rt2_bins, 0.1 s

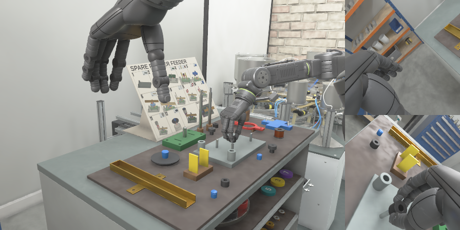R 445 -61 74, 1 6 -100, 17 98 6, 13, tips 12 27 104, 19 52 105, 5 53 105, -8 35 47, -19 35 42. L 300 454 324, 0 0 -100, -100 0 0, 81, tips 13 10 103, 18 -89 104, 3 -90 105, -11 -90 102, -24 -88 86. Base. Camera 29 688 397, 64 -71 -29, -75 -67 0

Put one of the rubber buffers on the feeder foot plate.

0 128 128 128 128 129 128 255 128 128 128 128 128 128 128 128 128 128 128 128 128 128 128 128 128 128 128 128 128 0 128 128 128 128 128 128 128 128 128 128 128 128 128 128 128 128 128 128
